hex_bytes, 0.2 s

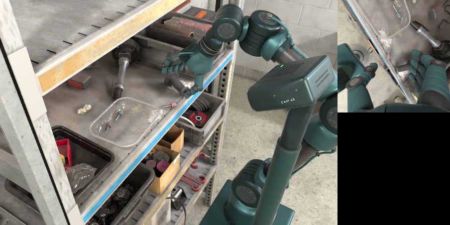R 36 563 819, -46 86 22, -46 -44 77, 79, tips 0 -50 145, 35 48 147, 12 48 147, -12 47 147, -35 47 147. Camera 688, 0 65 76, 100 0 0

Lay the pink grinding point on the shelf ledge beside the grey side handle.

done
